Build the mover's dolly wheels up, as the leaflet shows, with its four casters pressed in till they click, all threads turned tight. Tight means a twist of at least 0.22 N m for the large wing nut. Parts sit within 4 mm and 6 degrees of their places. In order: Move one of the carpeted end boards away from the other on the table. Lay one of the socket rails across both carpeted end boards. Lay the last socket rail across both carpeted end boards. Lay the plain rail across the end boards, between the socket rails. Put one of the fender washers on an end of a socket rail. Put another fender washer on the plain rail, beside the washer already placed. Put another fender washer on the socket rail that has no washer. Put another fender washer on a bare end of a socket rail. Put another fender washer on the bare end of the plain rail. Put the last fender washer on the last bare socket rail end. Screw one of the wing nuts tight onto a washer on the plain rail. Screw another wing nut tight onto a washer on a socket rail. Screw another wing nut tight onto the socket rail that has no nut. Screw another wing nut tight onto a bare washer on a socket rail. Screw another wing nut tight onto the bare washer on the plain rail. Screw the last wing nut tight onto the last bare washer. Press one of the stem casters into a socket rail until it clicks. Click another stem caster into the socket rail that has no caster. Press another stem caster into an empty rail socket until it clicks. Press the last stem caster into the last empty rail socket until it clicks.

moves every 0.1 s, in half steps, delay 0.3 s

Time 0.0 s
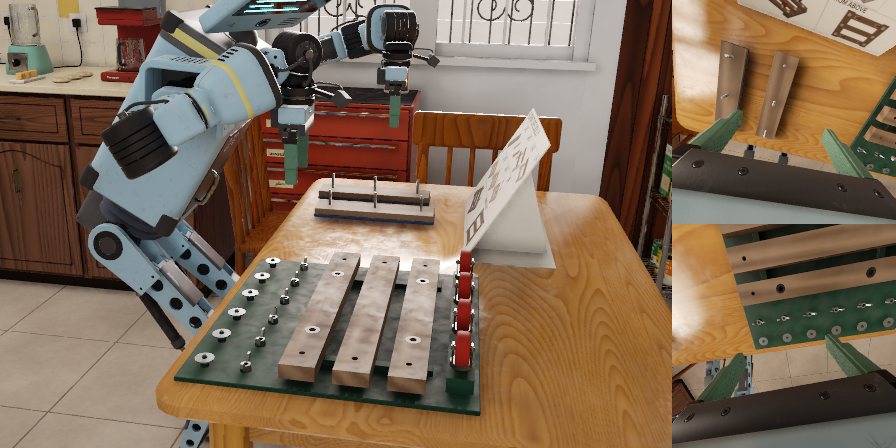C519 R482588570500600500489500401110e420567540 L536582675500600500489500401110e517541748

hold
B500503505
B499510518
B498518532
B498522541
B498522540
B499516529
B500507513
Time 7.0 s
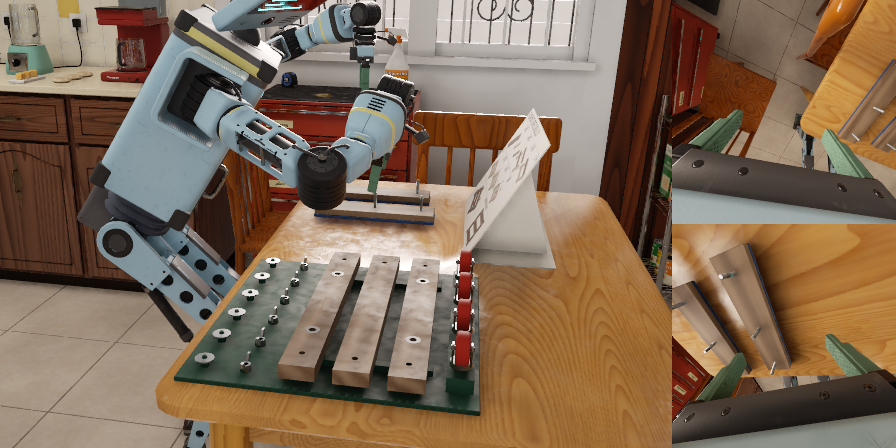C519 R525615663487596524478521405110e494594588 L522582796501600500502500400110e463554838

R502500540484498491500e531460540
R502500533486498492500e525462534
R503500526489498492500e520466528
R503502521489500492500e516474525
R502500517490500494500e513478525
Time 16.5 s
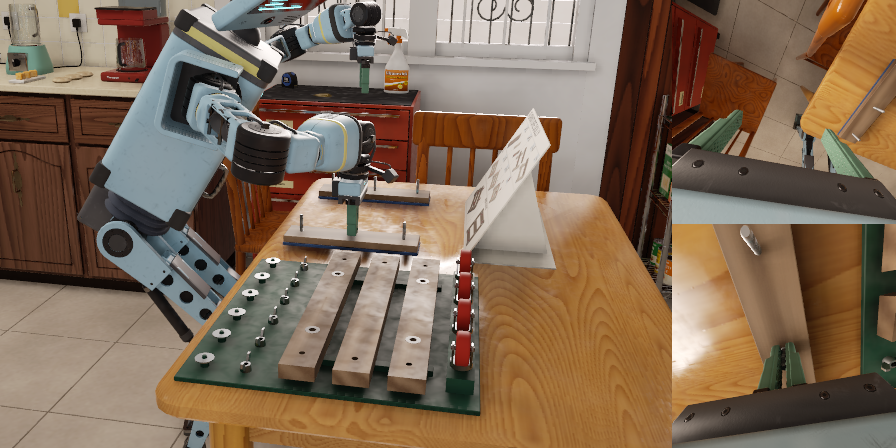C519 R509637625500600501481500402007e467575562 L522582796501600500502500400110e463554838

R501506502
hold
hold
hold
R500500500500500500527
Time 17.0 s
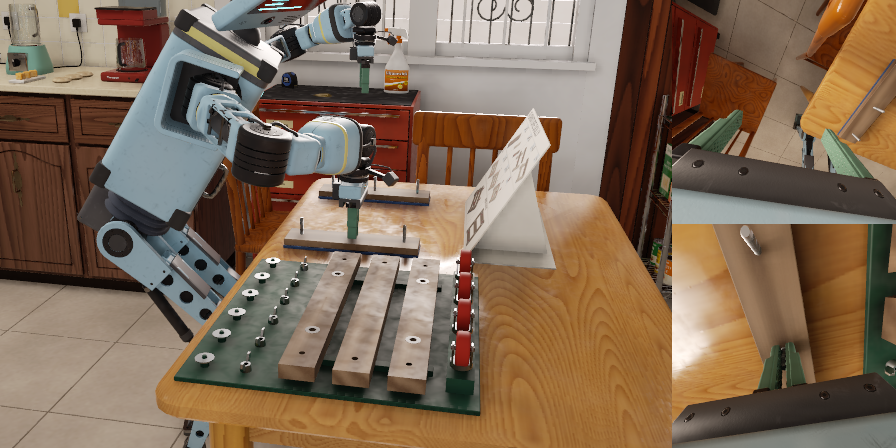C519 R510639626499600501482500402007e467576562 L522582796501600500502500400110e463554838

hold
hold
hold
hold
hold
R500490500
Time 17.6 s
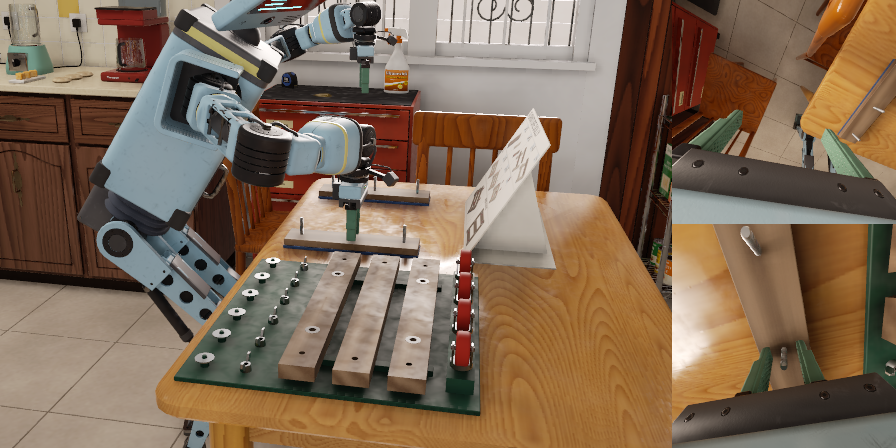C519 R510639626500600501482500402034e467576562 L522582797501600500502500400110e463554838

R499476498
R499452498
R499436498
R503434489
R506442478500498500536
R509460466500488500500
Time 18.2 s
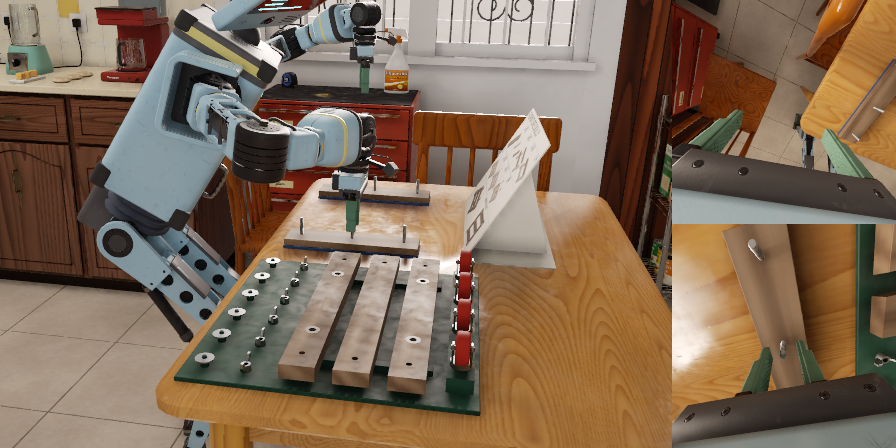C519 R510631625500600501482500402034e467574561 L522582796501600500502500400110e463554838

R511476458498476501500
R515488444498468501500
R517494436500466500500
R520500428500464500500
R520502425500464500500
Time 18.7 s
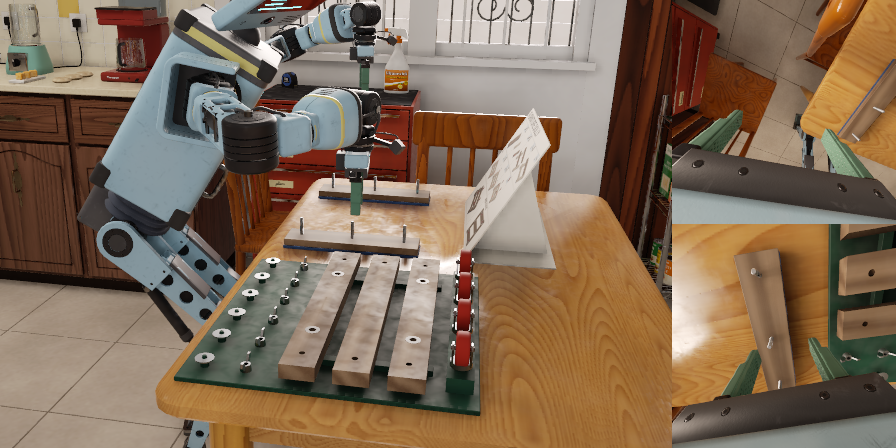C519 R512620617500600500494500400070e463570559 L522582796501600500502500400110e463554838

R521502422500464500500
R521502422500462500500
R521502422500462500500
R521502422499464498500
R521502422499464498500
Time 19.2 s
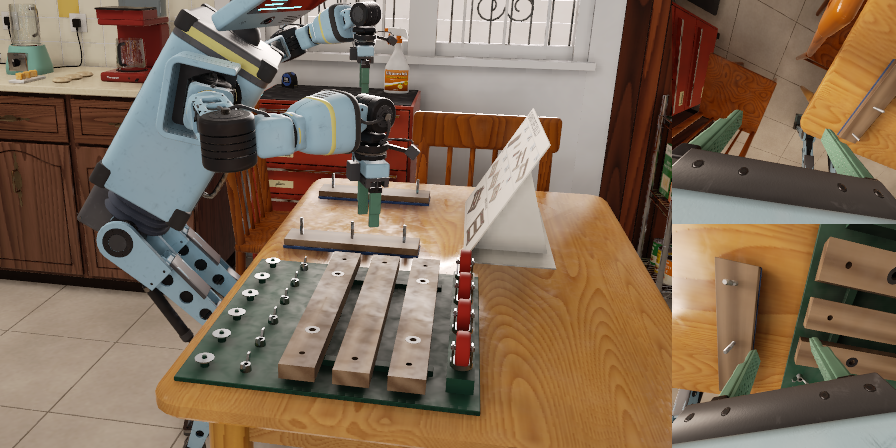C519 R517620597499600500527501404070e454569556 L522582797501600500502500400110e463554838

R521502422498462501500
R521502422498462501500
R522504424499464498500
R521504422499464498500
R521502422499462498500
